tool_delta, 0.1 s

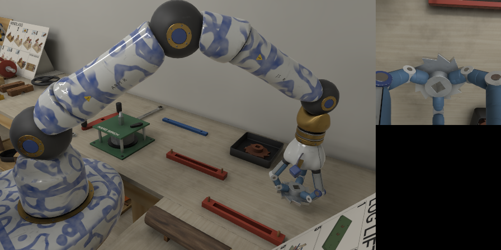R 282 459 549, 1 100 0, -45 0 89, 32, tips 0 -24 132, 21 12 132, -21 12 131. Base. Camera 517, 1 46 89, 100 -3 0

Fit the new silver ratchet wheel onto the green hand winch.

R523538472500500489485t500512493i484491489m516491489 B500500500
